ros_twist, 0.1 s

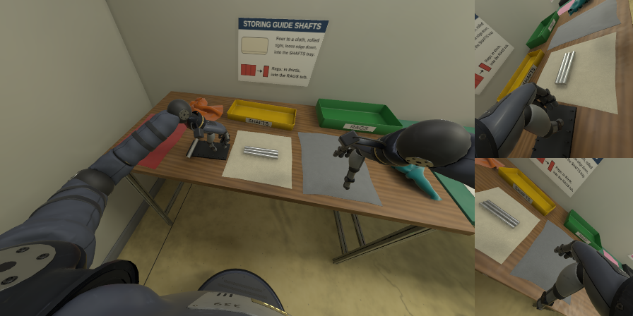R 472 -222 1002, 0 0 -100, 100 0 0, 96, tips 15 -12 123, 21 106 124, 4 106 125, -13 107 122, -28 104 102. L 579 190 904, 2 -3 -100, -67 74 -3, 27, tips 15 -26 124, 21 -68 125, 4 -68 125, -12 -68 121, -28 -70 110. Base. Head 12 48. Camera 127 17 1364, 65 14 -74, 21 -98 0

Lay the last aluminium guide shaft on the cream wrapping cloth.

right_twist: {linear: {x: 0.000, y: 0.000, z: 0.000}, angular: {x: 0.00, y: 0.00, z: 0.00}}
right_gripper: {position: 0.096}
right_thumb: {thumb_x: 0.000, thumb_y: 0.000, thumb_z: 0.000}
right_index: {index_x: 0.000, index_y: 0.000, index_z: 0.000}
right_middle: {middle_x: 0.000, middle_y: 0.000, middle_z: 0.000}
right_ring: {ring_x: 0.000, ring_y: 0.000, ring_z: 0.000}
right_little: {little_x: 0.000, little_y: 0.000, little_z: 0.000}
left_twist: {linear: {x: 0.020, y: 0.132, z: 0.002}, angular: {x: 0.01, y: -0.01, z: -0.66}}
left_gripper: {position: 0.028}
left_thumb: {thumb_x: 0.000, thumb_y: 0.000, thumb_z: 0.000}
left_index: {index_x: 0.000, index_y: 0.000, index_z: 0.000}
left_middle: {middle_x: 0.000, middle_y: -0.009, middle_z: 0.000}
left_ring: {ring_x: 0.000, ring_y: 0.000, ring_z: 0.000}
left_little: {little_x: 0.000, little_y: 0.000, little_z: 0.000}
cmd_vel: {linear: {x: 0.000, y: 0.000}, angular: {z: 0.00}}
head: {pan: 0.00, tilt: 0.00}
